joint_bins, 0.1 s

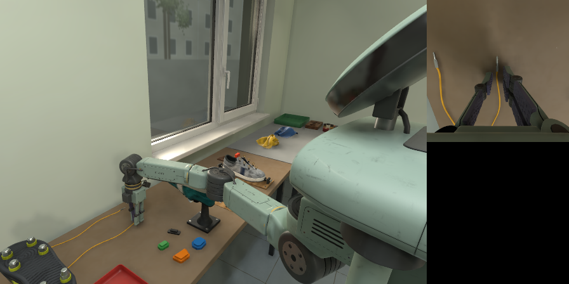R joints 15 88 -87 48 -94 91 106, 904 109 783, 0 0 -100, -96 -30 0, 21. Torso joints 618. Base. Camera 58 467 1439, 69 -64 -33, -67 -74 3

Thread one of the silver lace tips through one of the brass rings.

128 129 128 128 128 129 128 44 128 128 128 128
